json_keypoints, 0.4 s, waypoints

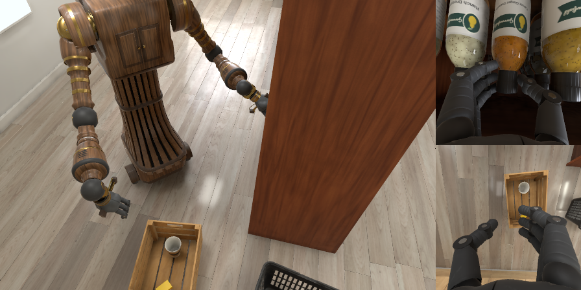R 622 -357 648, -18 17 -97, 61 79 3, 36, tips 0 -28 145, 23 26 146, 0 26 146, -23 26 146. L 539 530 692, 61 57 -55, -68 73 0, 31, tips 0 23 144, 23 -26 146, 0 -25 146, -23 -21 146. Camera 1369 -329 1715, -58 35 -74, 51 86 0
{"right": {"points": [643.3, -377.8, 763.9, 605.3, -379.4, 646.7, 639.3, -334.9, 648.5], "thumb": [0.0, -28.1, 145.0], "index": [23.0, 25.7, 146.3], "middle": [0.0, 25.7, 146.3], "ring": [-23.0, 25.7, 146.3]}, "left": {"points": [465.2, 461.8, 757.5, 521.3, 549.0, 692.0, 556.1, 511.7, 691.9], "thumb": [0.0, 23.3, 144.2], "index": [23.0, -25.5, 146.4], "middle": [0.0, -25.4, 146.4], "ring": [-23.0, -20.9, 146.0]}}

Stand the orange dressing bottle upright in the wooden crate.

{"right": {"points": [643.4, -377.8, 763.9, 605.2, -379.6, 646.7, 639.5, -334.7, 648.5], "thumb": [0.0, -28.0, 145.1], "index": [23.0, 26.0, 146.4], "middle": [0.0, 26.0, 146.4], "ring": [-23.0, 26.0, 146.4]}, "left": {"points": [451.3, 448.5, 768.4, 512.3, 530.5, 702.9, 537.1, 503.8, 702.8], "thumb": [0.0, 1.1, 135.4], "index": [23.0, -11.9, 142.6], "middle": [0.0, -11.6, 142.6], "ring": [-23.0, -10.0, 142.2]}}
